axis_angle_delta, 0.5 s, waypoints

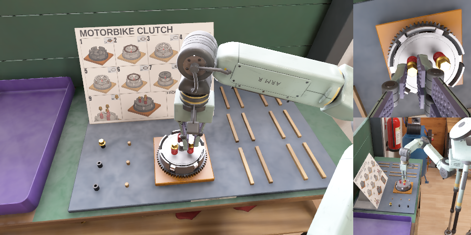R 595 105 118, 0 0 -100, 18 98 0, 13. Camera 225 178 590, 69 -7 -72, -10 -100 0

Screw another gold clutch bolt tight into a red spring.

position: 0.1 0.0 0.1; rotation: 0.00 0.00 -1.00 63.5; gripper: 0.0
